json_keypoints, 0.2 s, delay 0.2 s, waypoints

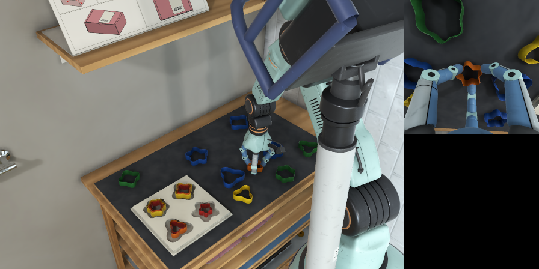R 416 -133 897, 0 0 -100, 38 93 0, 40, tips 0 -27 147, 25 14 146, -24 15 147. Base. Camera -254 628 1823, 62 -49 -62, -64 -77 -3
{"arm": {"points": [415.9, -133.0, 1017.5, 404.6, -160.6, 897.5, 427.2, -105.1, 897.5], "thumb": [0.0, -27.3, 146.8], "index": [24.7, 14.0, 146.1], "middle": [-24.3, 14.6, 146.7]}, "base": [0.0, 0.0, 0.000]}

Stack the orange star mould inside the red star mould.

{"arm": {"points": [416.8, -132.5, 1042.5, 407.4, -153.8, 922.6, 424.4, -111.9, 922.4], "thumb": [0.0, -22.7, 145.3], "index": [21.1, 11.8, 144.8], "middle": [-18.6, 10.0, 144.5]}, "base": [0.3, 0.5, -0.001]}
